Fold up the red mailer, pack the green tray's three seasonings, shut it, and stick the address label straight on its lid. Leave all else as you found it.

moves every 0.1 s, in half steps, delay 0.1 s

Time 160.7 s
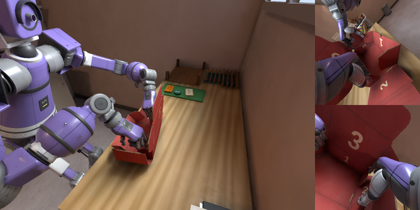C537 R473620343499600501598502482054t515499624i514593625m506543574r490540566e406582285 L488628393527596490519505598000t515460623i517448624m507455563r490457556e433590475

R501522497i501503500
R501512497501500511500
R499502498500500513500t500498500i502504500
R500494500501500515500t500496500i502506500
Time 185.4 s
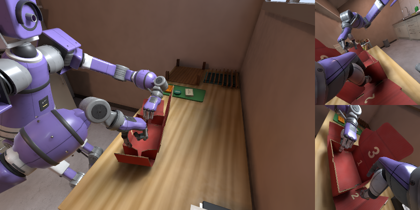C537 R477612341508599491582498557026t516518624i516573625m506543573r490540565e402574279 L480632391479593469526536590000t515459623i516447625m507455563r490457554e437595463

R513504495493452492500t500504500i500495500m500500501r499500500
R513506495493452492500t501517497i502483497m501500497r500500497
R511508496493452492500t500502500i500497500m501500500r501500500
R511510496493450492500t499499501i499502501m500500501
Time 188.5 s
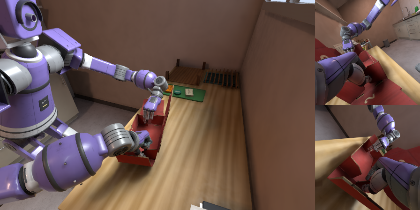C537 R482627339527596496516499599007t515531625i516562626m506543575r490540566e404580282 L480632391479593469526536590000t515459623i516447625m507455563r490457554e437595463

Rt500505500i500494500
Rt500506500i500494500
Rt500506499i501494499
Rt500506499
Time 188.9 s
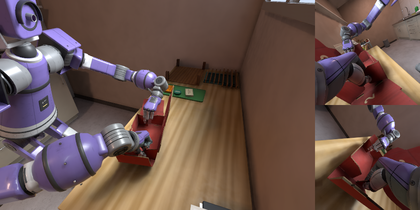C537 R482627339527596496516499599000t515537625i516555626m506543575r490540566e404580282 L480632391479593469526536590000t515459623i516447625m507455563r490457554e437595463

Rt501511496i502487495m500500499r500500499
Rt502522490i504477489m500500497r500500497
Rt504530485i507469483
Rm500500497r500500497
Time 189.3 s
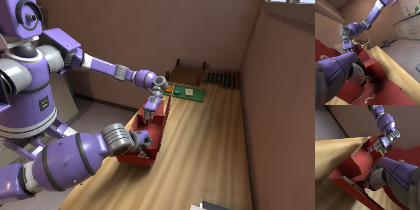C537 R482627339527596496516499599000t515540624i517552625m506543573r490540564e404580282 L480632391479593469526536590000t515459623i516447625m507455563r490457554e437595463

Ri506470484m500500497r500500497
R503508501m500500497 L498520501498504508500
R501512502m500500497r500500497 L497520499494506510500
R500514504 L499520498492506511500
R498512505t505530485i506471484m500500497r500501497 L500520500493506513500
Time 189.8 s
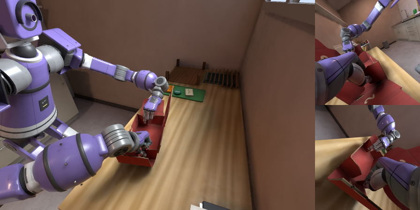C537 R482628339527596496516499599000t515540624i517551625m506543569r490540560e404580282 L479632391477592468528538588000t515459623i516447625m507455563r490457554e437595461

R499512507 L498518501494504515500
R501510506m500500497r500501498 L498518501498500513500
R501508506 L499518503500500512500
R501508506m500501498r500501499 L498516505498500513500
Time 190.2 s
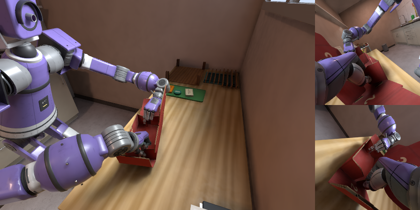C537 R481629340527596496516499599000t515540624i517552625m506543566r490541557e404581282 L479632390472590466528541587000t514459623i517447625m507455563r490457555e439595459

hold
R501506502
Rt504529485m500501499r500501499
hold
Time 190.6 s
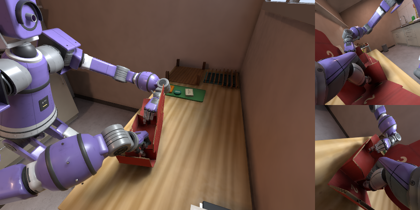C537 R481630341528596496516499599000t515540624i517552625m506544564r490542557e404581283 L479632390471590467528541587000t513459623i517447625m507455563r490457555e439595458

hold
hold
hold
hold
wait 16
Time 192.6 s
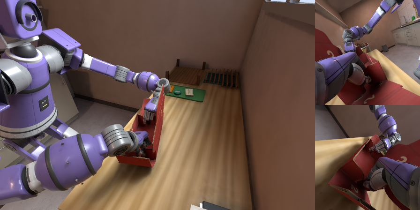C537 R481630341528596496516499599000t515540624i517552625m506545563r490543556e404581282 L479632390471590467527541587000t514459623i516447625m507455563r490457555e439595458

Lt507471486i506529485
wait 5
R503506501 L499514507497494495500
R503508501 L500508512498488480500
L498500517499486482500
R502508499 L493494517501488493500
